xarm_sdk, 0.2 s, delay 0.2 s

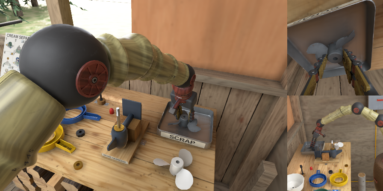R 692 -478 62, 34 -23 -91, 56 83 0, 43. Camera 71 -291 579, 83 0 -55, 2 -100 3
arm.set_servo_cartesian([692.1, -477.5, 62.2, 179.9, 24.4, 146.2])
arm.set_gripper_position(277)

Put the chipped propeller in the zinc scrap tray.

arm.set_servo_cartesian([692.3, -477.8, 61.5, 179.9, 24.4, 146.2])
arm.set_gripper_position(368)
